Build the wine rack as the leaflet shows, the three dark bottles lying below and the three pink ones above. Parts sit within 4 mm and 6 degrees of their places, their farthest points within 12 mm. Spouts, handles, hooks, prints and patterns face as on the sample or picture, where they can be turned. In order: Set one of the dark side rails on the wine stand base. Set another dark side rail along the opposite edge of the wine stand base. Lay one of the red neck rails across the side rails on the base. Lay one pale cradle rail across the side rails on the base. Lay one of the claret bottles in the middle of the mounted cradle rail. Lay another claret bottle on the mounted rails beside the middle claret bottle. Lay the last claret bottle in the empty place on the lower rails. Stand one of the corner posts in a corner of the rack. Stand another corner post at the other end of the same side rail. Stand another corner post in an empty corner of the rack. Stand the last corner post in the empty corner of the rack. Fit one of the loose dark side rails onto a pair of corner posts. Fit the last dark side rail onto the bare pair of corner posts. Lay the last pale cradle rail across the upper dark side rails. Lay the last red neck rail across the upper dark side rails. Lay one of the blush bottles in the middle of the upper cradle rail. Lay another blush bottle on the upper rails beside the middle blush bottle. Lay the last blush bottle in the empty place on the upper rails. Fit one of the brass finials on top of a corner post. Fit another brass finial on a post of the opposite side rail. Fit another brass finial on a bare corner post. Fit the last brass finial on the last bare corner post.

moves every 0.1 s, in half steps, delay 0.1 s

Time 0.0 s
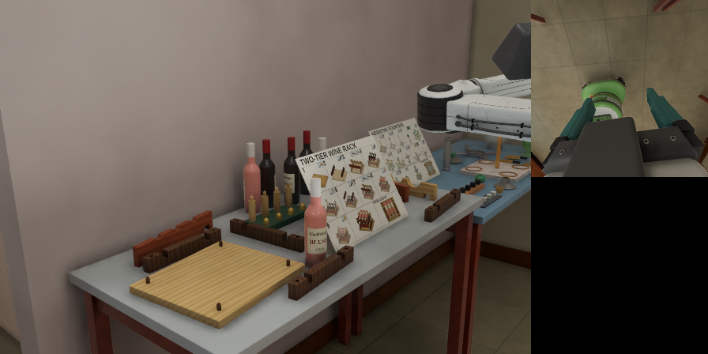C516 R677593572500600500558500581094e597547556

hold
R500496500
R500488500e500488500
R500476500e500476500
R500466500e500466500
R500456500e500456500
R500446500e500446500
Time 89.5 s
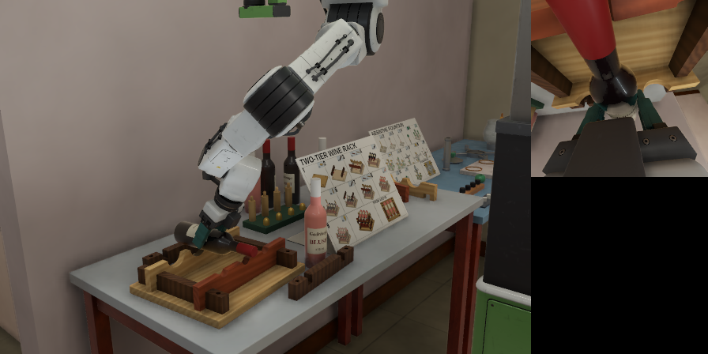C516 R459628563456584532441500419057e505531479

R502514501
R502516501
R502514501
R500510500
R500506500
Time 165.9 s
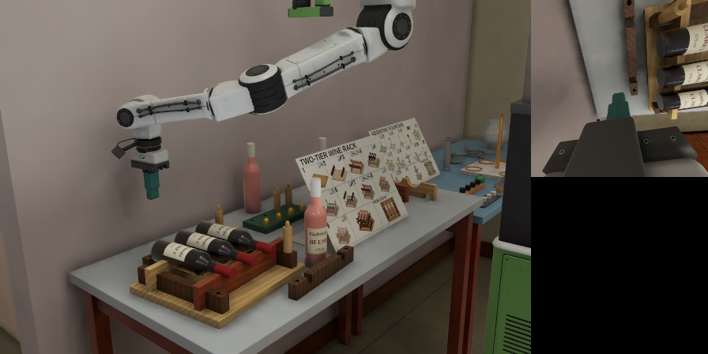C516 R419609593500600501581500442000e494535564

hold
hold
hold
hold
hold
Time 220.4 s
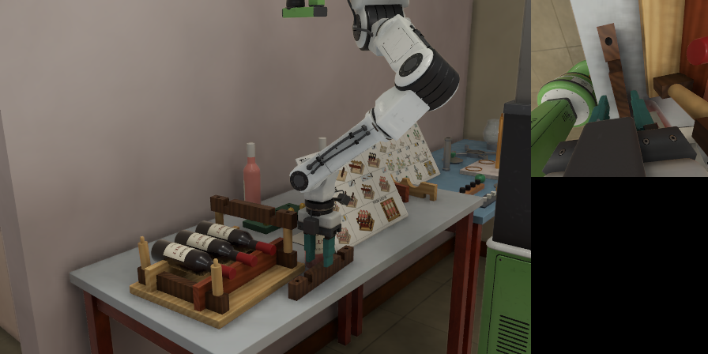C516 R529641555500600500420500561041e577527515

R500532504
R502536501
R500530500
R498518499
R500508500
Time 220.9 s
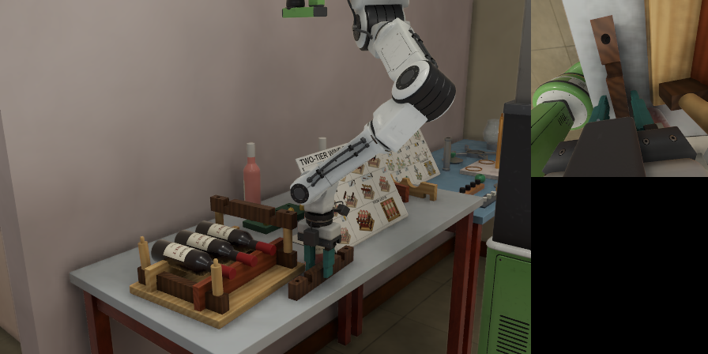C516 R529648555500600500420500560041e576533517

hold
R500500500
hold
hold
R500500500500500500460
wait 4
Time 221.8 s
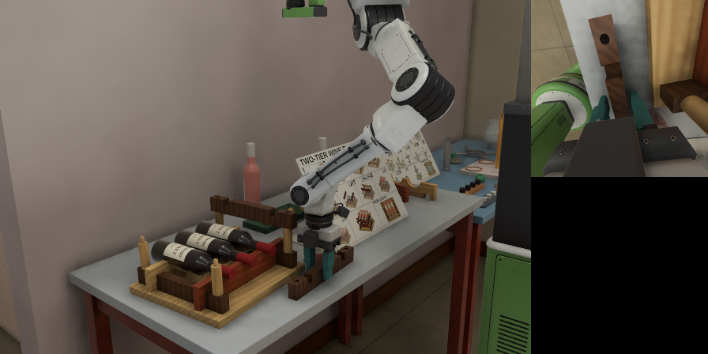C516 R529649555500600500420500560033e576533517

hold
hold
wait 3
R501488498500502500500
R499476497500506500500
R495458492500512500500
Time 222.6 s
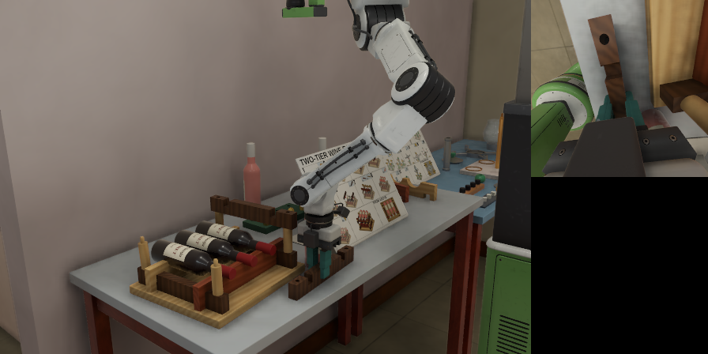C516 R529647555500600500421500561023e576531517

R491442488500518500500
R488424481500526500500
R482412479500532500500
R475412476500536500500e467402486
R468420476500538500500
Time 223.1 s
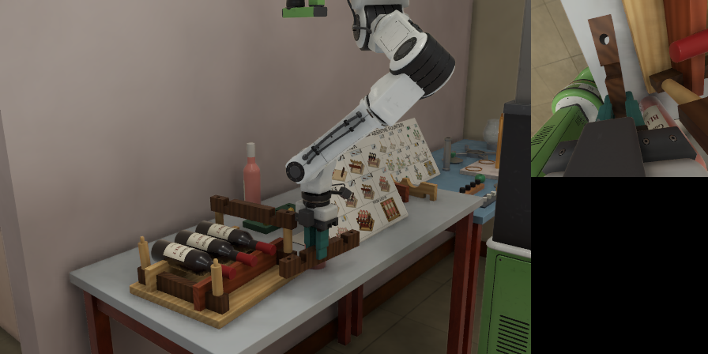C516 R526632551500600500433500574023e573517513

R462436475500538500500
R458450476500538500500e492466499
R451468476500538500500e489488500
R449480477500538500500e474494501
R438486477500538500500e464498500
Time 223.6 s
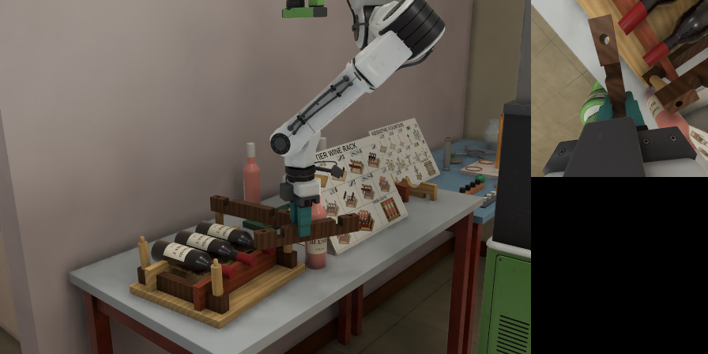C516 R515616544500600500465500594023e565501512

R434488478500538500500
R429490478500538500500
R424488481497538501500
R417490482498538499500
R411490482500538500500e452526510
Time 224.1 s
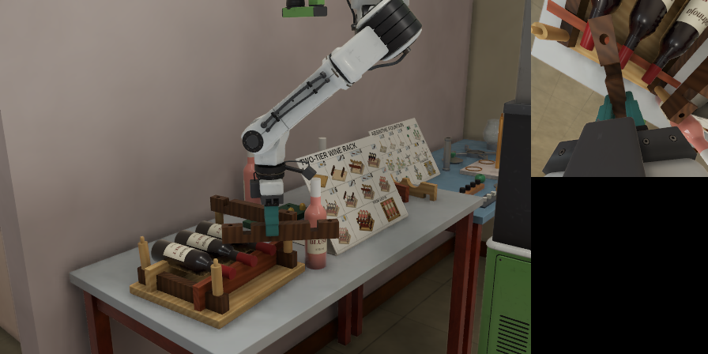C516 R496614539500600499499501600023e553503514

R406490483500538500500
R402488483499538502500
R395488485499538502500
R393490484500536500500
R394492487498534499500
